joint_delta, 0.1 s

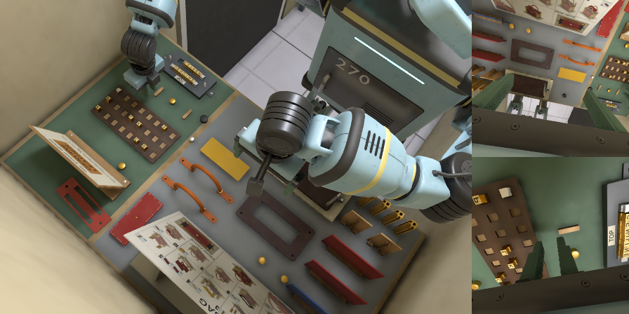R joints 66 83 -80 101 81 -66 111, 351 -513 61, 1 1 -100, -100 3 -1, 22. L joints 117 -2 -81 65 -78 104 -110, 459 -60 399, 0 0 -100, 0 -100 0, 110. Torso joints 505. Base. Camera 729 6 1115, -33 -16 -93, -62 78 9

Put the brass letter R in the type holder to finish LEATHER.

R565421473400511469475500 L501501501501500500501500 B500500500
